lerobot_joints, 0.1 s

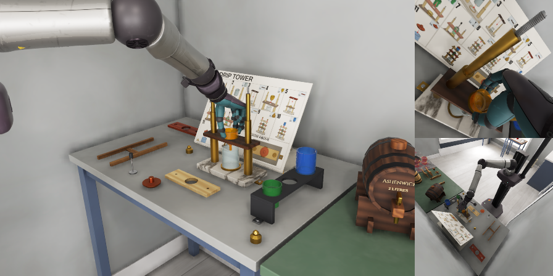R joints 30 91 62 64 70 -37 -135, 748 -11 140, 0 -10 -100, 100 9 -1, 45, tips 15 14 124, 24 74 125, 6 74 125, -10 43 55, -22 42 51. Torso joints 858. Base. Camera 26 -796 526, 58 73 -36, 77 -64 -4
{"j1.pos": 30.4, "j2.pos": 90.6, "j3.pos": 61.7, "j4.pos": 63.7, "j5.pos": 70.0, "j6.pos": -36.8, "j7.pos": -134.9, "grip.pos": 47, "thumb_x.pos": 15.2, "thumb_y.pos": 13.9, "thumb_z.pos": 124.2, "index_x.pos": 23.8, "index_y.pos": 74.1, "index_z.pos": 125.3, "middle_x.pos": 6.3, "middle_y.pos": 73.6, "middle_z.pos": 125.3, "ring_x.pos": -10.1, "ring_y.pos": 43.3, "ring_z.pos": 55.4, "little_x.pos": -21.9, "little_y.pos": 41.9, "little_z.pos": 50.5, "t1.pos": 858.1, "forward.pos": 0.0, "left.pos": 0.0, "turn_left.pos": 0.0}

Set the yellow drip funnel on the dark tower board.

{"j1.pos": 30.7, "j2.pos": 89.7, "j3.pos": 62.0, "j4.pos": 64.3, "j5.pos": 70.7, "j6.pos": -37.3, "j7.pos": -135.2, "grip.pos": 54, "thumb_x.pos": 15.2, "thumb_y.pos": 9.9, "thumb_z.pos": 124.2, "index_x.pos": 24.8, "index_y.pos": 79.1, "index_z.pos": 125.3, "middle_x.pos": 6.3, "middle_y.pos": 78.6, "middle_z.pos": 125.3, "ring_x.pos": -10.2, "ring_y.pos": 43.6, "ring_z.pos": 55.1, "little_x.pos": -21.5, "little_y.pos": 41.9, "little_z.pos": 50.5, "t1.pos": 858.2, "forward.pos": 0.0, "left.pos": 0.0, "turn_left.pos": 0.0}
